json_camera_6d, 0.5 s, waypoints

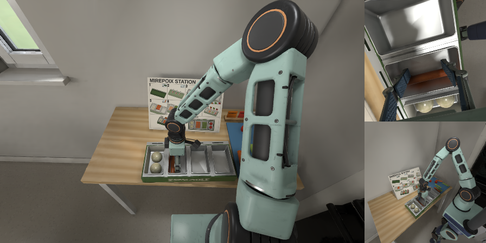R -21 187 736, 0 68 73, 1 73 -68, 82. Base. Camera 1579, 0 -67 -74
{"arm": {"position": [-0.021, 0.187, 0.736], "rotation": [1.000, -0.008, 0.013, 0.015, 0.733, -0.680], "gripper": 0.082}, "base": [0.000, 0.000, 0.000]}

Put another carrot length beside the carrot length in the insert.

{"arm": {"position": [-0.001, 0.153, 0.700], "rotation": [1.000, -0.008, 0.013, 0.015, 0.733, -0.680], "gripper": 0.050}, "base": [0.000, 0.000, 0.000]}
